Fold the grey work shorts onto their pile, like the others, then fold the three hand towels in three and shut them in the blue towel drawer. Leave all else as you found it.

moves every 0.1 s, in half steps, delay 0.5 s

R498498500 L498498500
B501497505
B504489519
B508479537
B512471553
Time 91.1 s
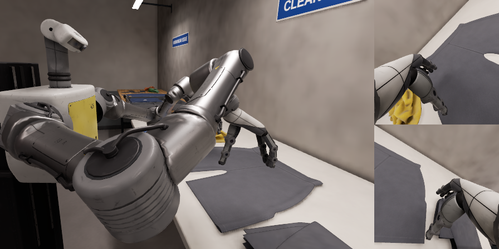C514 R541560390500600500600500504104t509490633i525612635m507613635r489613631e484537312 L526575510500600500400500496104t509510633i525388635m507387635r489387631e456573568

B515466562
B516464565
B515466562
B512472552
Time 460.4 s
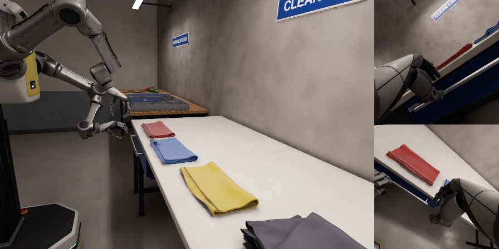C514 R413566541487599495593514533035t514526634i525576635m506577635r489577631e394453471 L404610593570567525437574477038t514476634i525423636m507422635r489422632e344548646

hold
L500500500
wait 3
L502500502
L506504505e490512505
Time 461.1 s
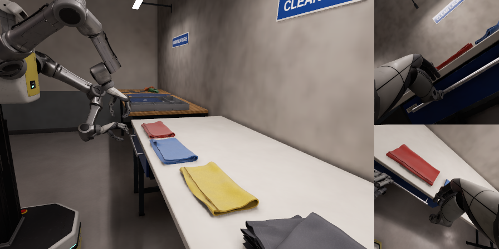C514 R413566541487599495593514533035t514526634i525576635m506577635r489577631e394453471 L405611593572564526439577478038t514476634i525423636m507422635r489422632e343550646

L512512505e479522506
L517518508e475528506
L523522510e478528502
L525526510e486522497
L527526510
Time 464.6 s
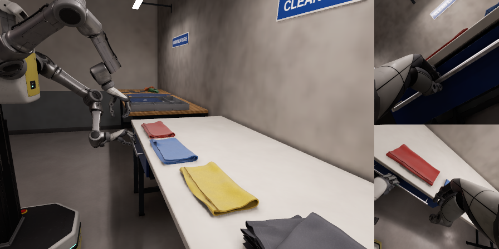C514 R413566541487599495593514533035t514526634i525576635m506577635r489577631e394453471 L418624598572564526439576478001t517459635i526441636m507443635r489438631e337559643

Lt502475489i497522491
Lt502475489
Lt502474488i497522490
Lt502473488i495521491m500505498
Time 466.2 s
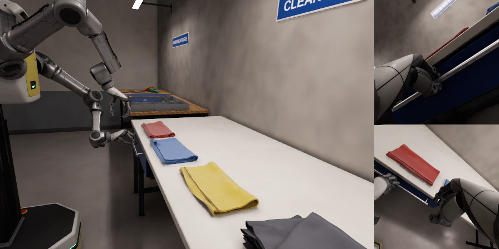C514 R413566541487599495593514533035t514526634i525576635m506577635r489577631e394453471 L418624598572565526440576477000t517457633i528444636m506447634r489441630e337559643

L445494481t501474488i494520491e488512503
L445496481t501474488e488512501
L443496481t501474488e486514501
L444496479t501474488e476524504
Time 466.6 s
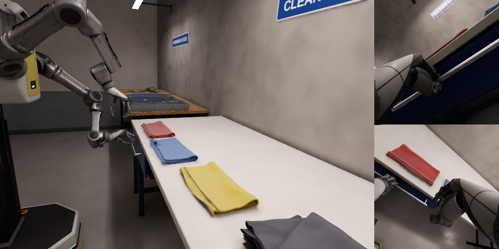C514 R413566541487599495593514533035t514526634i525576635m506577635r489577631e394453471 L415624597572565526439576478000t517457633i526444636m507447634r489441630e337559643

L444496479t501474488m500503499e463532507
L443496481t501474488e457536506
L445496481t501474488e455534504
L446496479t501473488e454536502
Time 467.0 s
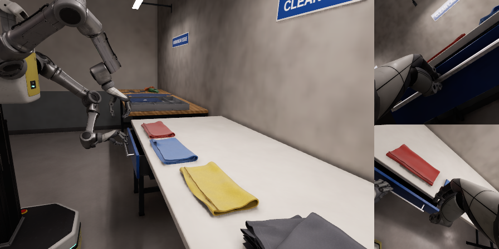C514 R413566541487599495593514533035t514526634i525576635m506577635r489577631e394453471 L405624594572565526439576478000t517457633i527444636m507447634r489441630e335561644

L444496479t501473488e452536502
L444496479t501473488i493521491e450536499
L446496479t501473488e448534499
L449498481t501473488i493522490m499502499e448532497
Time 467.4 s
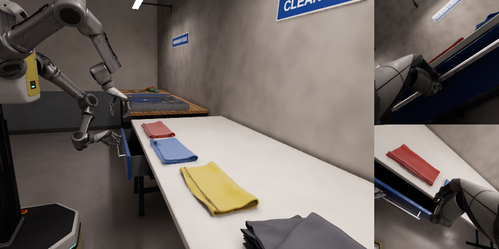C514 R413566541487599495593514533035t514526634i525576635m506577635r489577631e394453471 L394624590572565526439576477000t517457633i528444636m507447634r489441630e328567645

L455498486t501473487i496522490e452528498
L467498489t501473487e462522499
L479498492t501473488e472514497
L488498495t501473488e486506499
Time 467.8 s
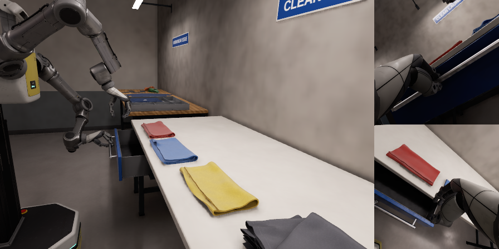C514 R413566541487599495593514533035t514526634i525576635m506577635r489577631e394453471 L384624586572565526439576477000t517457633i525443637m507447634r489441630e318575645

Lt501473488e496502502
Lt501473488
Lt501474488
L494496497t500474488
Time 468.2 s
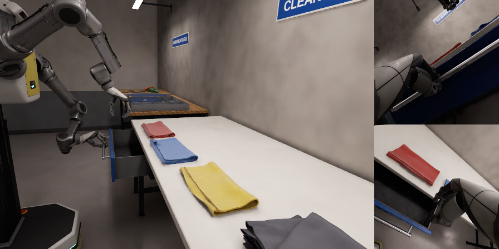C514 R413566541487599495593514533035t514526634i525576635m506577635r489577631e394453471 L376624583572565526439576478000t517457633i525444636m506447634r489441630e308581644

L492496497t500473488
L488496497t500473488e484506499
L482496494t500473488e474512498
L477496492t500473488e472514497
L471496489t500473488e476512496
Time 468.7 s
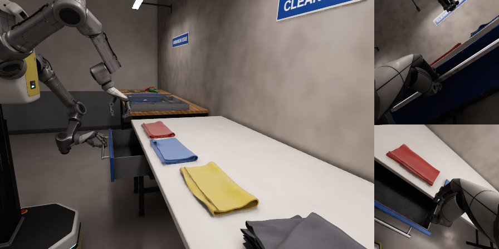C514 R413566541487599495593514533035t514526634i525576635m506577635r489577631e394453471 L376624583572565526439576478000t517457633i525444636m506447634r489441630e306582644

L467498489t500473488r500501500e468514495
L465498487t500473488e460516494
L465496487t500474488e466514495
L467496489t499474488r500502499e474510494
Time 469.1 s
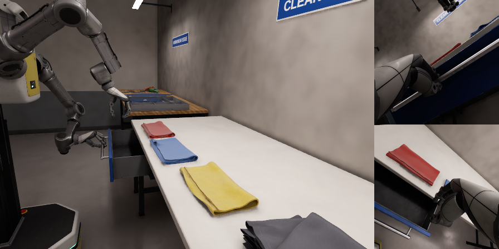C514 R413566541487599495593514533035t514526634i525576635m506577635r489577631e394453471 L374624583572565526439576478000t517457633i525444636m506447634r489441630e303583644

L467498489t499474488e468512493
L467496487t499474488e459514492
L465496487t499474488
L465496487t499474488
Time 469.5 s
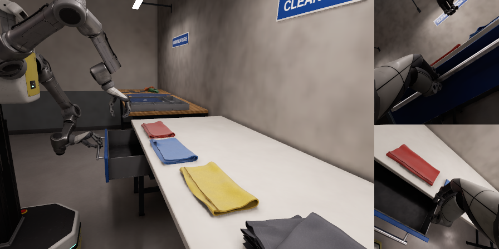C514 R413566541487599495593514533035t514526634i525576635m506577635r489577631e394453471 L369624581572565526439576478000t517457633i525444636m506447634r489441630e297586643

L465496487t499474488
L469496489t499474488
L473496490t499474488e474508494
L481496492t499474488e470508493
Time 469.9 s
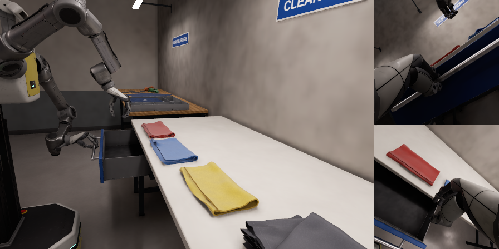C514 R413566541487599495593514533035t514526634i525576635m506577635r489577631e394453471 L363624579572565526439576478000t517457633i525444636m506447634r488441630e290589641

L484496495t499474488e474506496
Lt498474488m500501499e486504497
Lt498474488
Lt498474488
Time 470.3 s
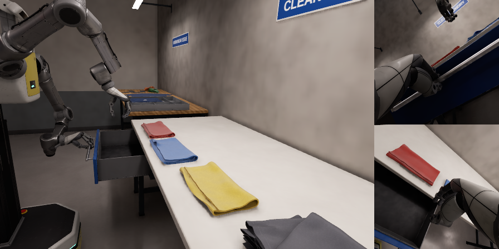C514 R413566541487599495593514533035t514526634i525576635m506577635r489577631e394453471 L357624577572564526439576478000t517457633i525444636m506447634r488441630e285590640

Lt498474488m500501500
Lt498474488
L494498497t498474488
L490498495t498474488
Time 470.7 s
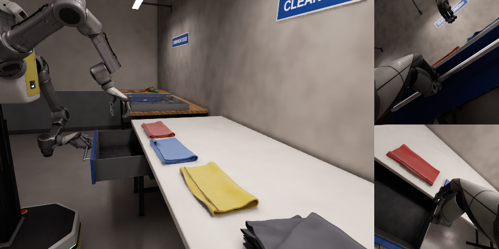C514 R413566541487599495593514533035t514526634i525576635m506577635r489577631e394453471 L354624576572564526439576478000t517457633i525444636m506447634r488442630e280592639

L484496495t498474488
L481496492t497474488
L477496490t497474488
L475496490t497474488
L473496490t497474488
L473496490t497474488
